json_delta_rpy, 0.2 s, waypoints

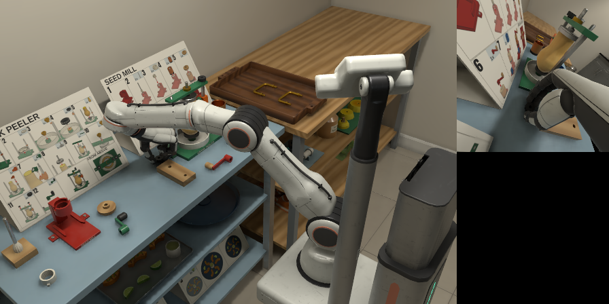R 721 44 22, 13 -4 -99, -19 -98 2, 23, tips 21 45 177, 34 89 178, 8 88 178, -14 57 93, -30 56 84. Base. Camera -325 853 985, 53 -60 -59, -77 -64 -4

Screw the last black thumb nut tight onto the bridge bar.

{"arm": {"position": {"x": -0.2, "y": 0.0, "z": -1.0}, "grip": 0.04, "thumb": {"thumb_x": 1.0, "thumb_y": 17.0, "thumb_z": -5.0}, "index": {"index_x": -1.0, "index_y": -8.0, "index_z": -3.0}, "middle": {"middle_x": 0.0, "middle_y": -6.0, "middle_z": -3.0}, "ring": {"ring_x": 0.0, "ring_y": 0.0, "ring_z": -3.9}, "little": {"little_x": 1.0, "little_y": 0.0, "little_z": -4.0}}}
